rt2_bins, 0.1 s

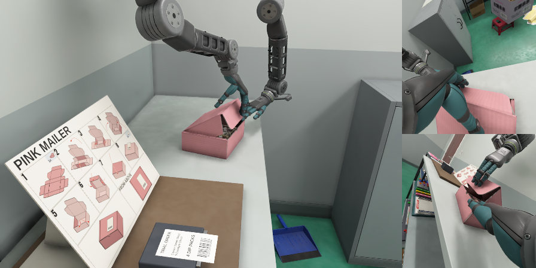R -19 -320 831, 7 31 -95, 15 94 31, 30, tips 56 104 74, 26 143 96, 4 153 102, -19 146 96. L -33 -122 962, 19 31 -93, 47 80 37, 96, tips 15 12 123, 21 -106 124, 5 -107 125, -11 -108 121. Base. Camera -695 817 1358, 60 -69 -40, -75 -66 1

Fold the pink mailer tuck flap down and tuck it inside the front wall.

0 128 128 128 128 128 128 180 128 128 128 128 128 128 128 128 128 128 128 128 120 126 140 128 128 128 0 128 128 128 128 128 128 127 128 128 128 128 128 128 128 128
